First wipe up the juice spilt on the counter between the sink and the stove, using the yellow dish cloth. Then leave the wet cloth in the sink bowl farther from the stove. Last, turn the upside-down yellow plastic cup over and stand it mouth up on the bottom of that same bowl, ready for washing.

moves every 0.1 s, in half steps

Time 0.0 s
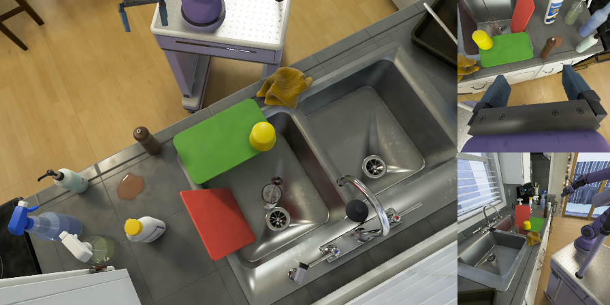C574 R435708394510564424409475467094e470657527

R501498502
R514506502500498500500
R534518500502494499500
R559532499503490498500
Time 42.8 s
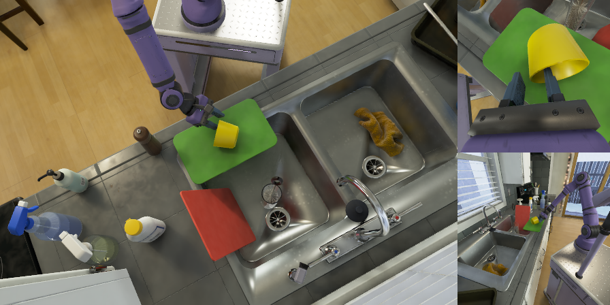C574 R481787354573564476469499405034e420675429

R524518495
R520514497500498500497
hold
R503500500500500500497
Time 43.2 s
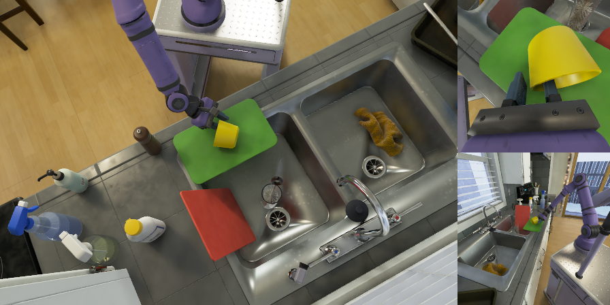C574 R484790353573564476470499405028e419678425

hold
R501498502500500500497
hold
R501498502500500500497
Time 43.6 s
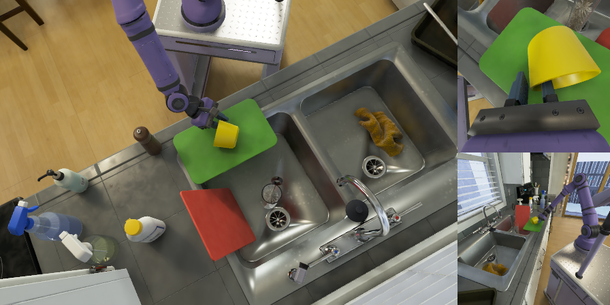C574 R484790353573564476470499405022e419678425

hold
R501498502500500500497
hold
R500498503498500501497
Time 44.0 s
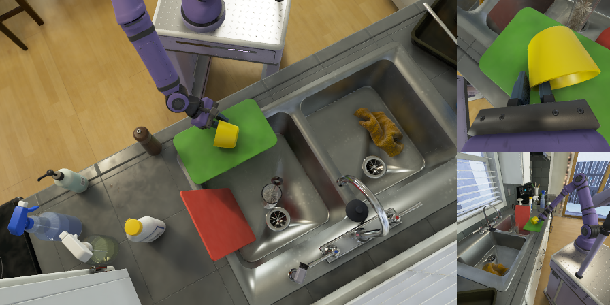C574 R484790353573564476470499405016e419678425

hold
R501498502500500500497
hold
R501498502500500500497
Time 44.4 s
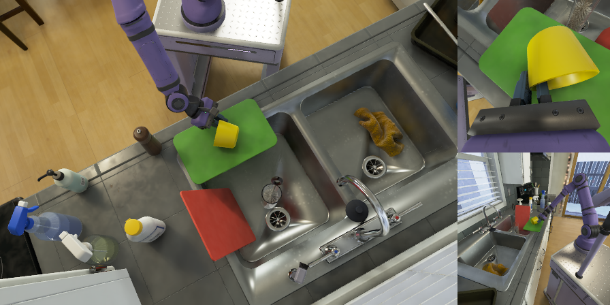C574 R484790353573564476470499405012e419678425

hold
hold
hold
hold
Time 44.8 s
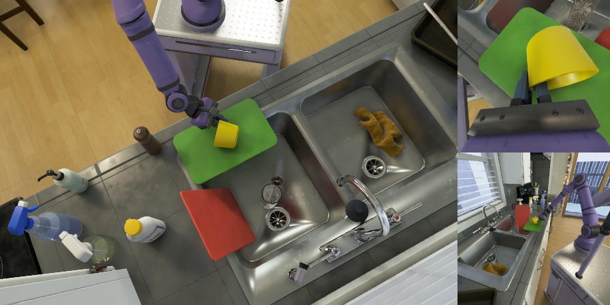C574 R484790353573564476470499405012e419678425

R502480503
R501458502
R501438502
R501430502
